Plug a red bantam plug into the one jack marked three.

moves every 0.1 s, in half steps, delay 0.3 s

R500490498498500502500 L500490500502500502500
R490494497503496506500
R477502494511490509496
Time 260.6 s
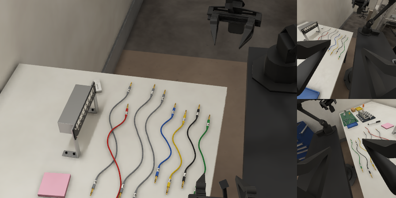C544 R546716516471538412405501531066 L529715407502532595600507496066

R459512491520480518500
R444520486531468525495
R432532483538458534500
R422540483545446539496
R413546481549436547500
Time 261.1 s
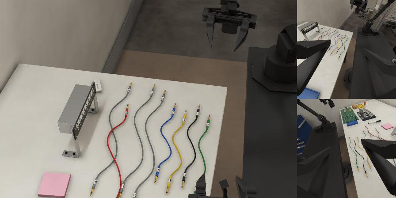C544 R542718516475543413403494525057 L529715407502532595600507496066

R406550484552428553496
R404552485551420557500
R408554484549416557496
R412552486546414555500
R416550487546412553496
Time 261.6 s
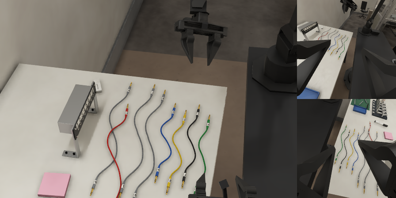C544 R525729513493566425410464476049 L529715407502532595600507496066

R419548491546410551500
R419546495546410549495
R423542498545408545500
R426538500545406541496
R430536502546406537500
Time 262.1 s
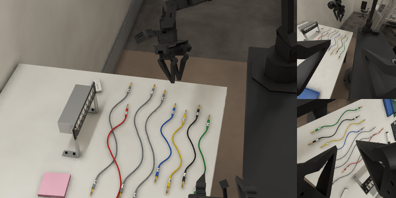C544 R508742511504587451462456419036 L529715407502532595600507496066

R432534502548404533496
R438532503549404529500
R442530504553404522496
R446528506556406516500
R449526508558408512500
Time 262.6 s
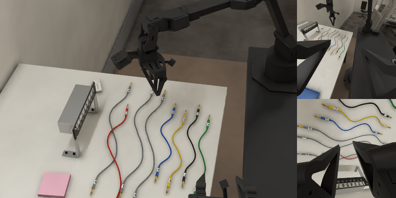C544 R494752511502599485535485407028 L529715407502532595600507496066

R455524511559412506500
R459518513558420500500
R467514514556428496500
R473508513551438492500
R479502512545450491500
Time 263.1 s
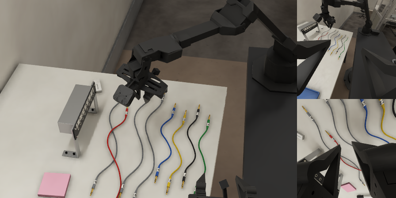C544 R484761513493597523586518453024 L529715407502532595600507496066

R483498510539460492500
R487496509530474495500
R489496509518486498500
R491494507
hold
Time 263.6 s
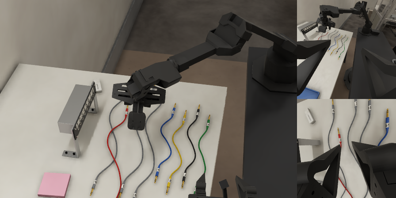C544 R480766516486585550599517499024 L529715407502532595600507496066

hold
R494484503
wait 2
R488490501
R478496500496500504500
R468510506496498504500
R464520516497498506500
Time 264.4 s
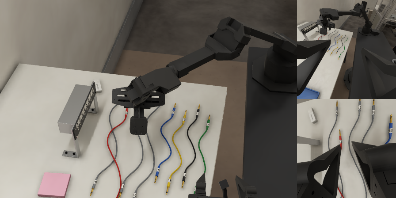C544 R479768517485583554599515504024 L529715407502532595600507496066

R460516523493498509500
R458502525491498513500
R465502526491498513500
R471508527
R480510522493498511500
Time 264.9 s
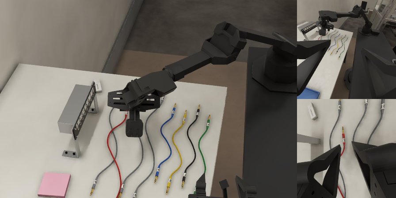C544 R474772518483583553598517505024 L529715407502532595600507496066

R486504518
R491498511495500509500
R492494505497500506500
R494490503498500504500
R496496502
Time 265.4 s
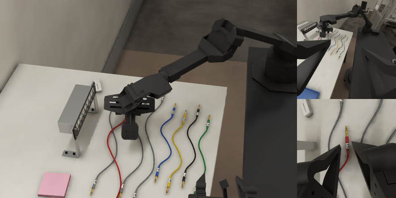C544 R470782523481584551598519506024 L529715407502532595600507496066

R496498502
R496500502
hold
hold
R496500502496502500491
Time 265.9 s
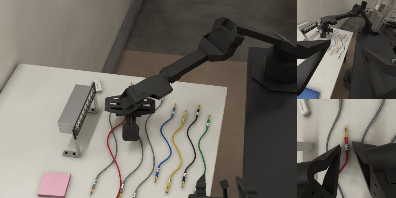C544 R470784524480583551598520507024 L529715407502532595600507496066

R496502502496502500476
hold
R494500505498502502500
hold
hold
hold
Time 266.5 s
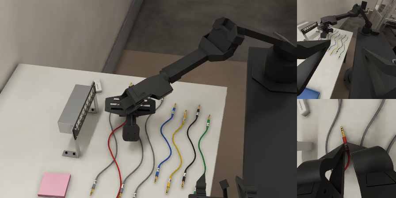C544 R470784524480584551598519507006 L529715407502532595600507496066

R492484501496502504500
R488468497495502509500
R489442493493500511500
R491416489489494511500
R494390479481476508500
R496372468475458507500
R499374456468444506500
R500386448465436508500
R499398438463432512500
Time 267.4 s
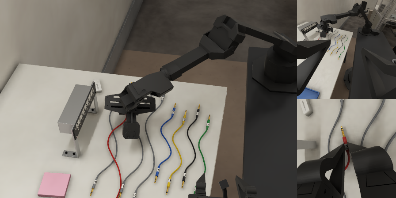C544 R470780523478585548598520510006 L529715407502532595600507496066

R496404430464430518500
R492412424466430522500
R487418421469432526500
R481428422471434531500
R476434426472436537500
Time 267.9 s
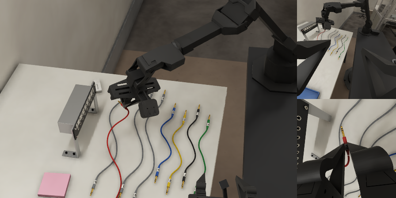C544 R471766512463592516584525548006 L529715407502532595600507496066

R469440437474440541500
R464446452479448543500
R458458468482462538500
R456470481485476532500
R455476489489490523500
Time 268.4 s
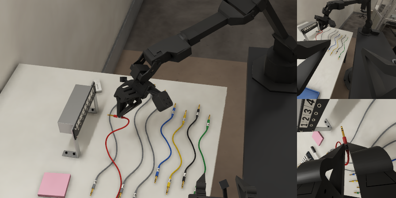C544 R468761496450584479545546577006 L529715407502532595600507496066

R455488495
R462488498495502509500
R466478500495502509500
hold
hold
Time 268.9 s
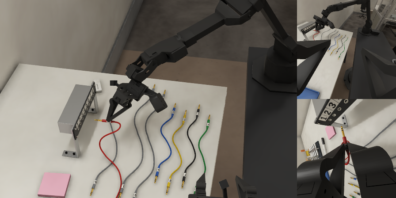C544 R460760492442573464521557579006 L529715407502532595600507496066

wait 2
R492470501
R494464503497500508500
R495458507495500511500
R495454509495500513500
R493454513496500515500
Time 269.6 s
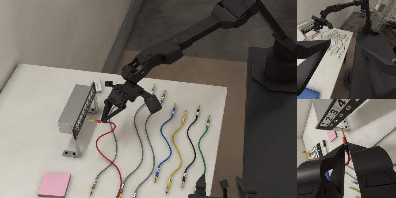C544 R457760492441572463521558579006 L529715407502532595600507496066

R489452513496502515500
R487454509496502515500
R485460506
R484464504497500508500
R484472502
